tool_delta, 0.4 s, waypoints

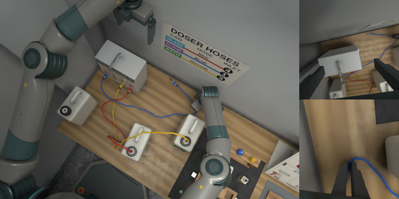R 261 1188 252, 0 100 0, -74 0 -67, 10. L -52 737 442, 0 100 0, 82 0 -57, 128. Camera 2000, 0 97 24, 100 0 0

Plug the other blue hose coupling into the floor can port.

R556480500500500495499 L500500500500500500500
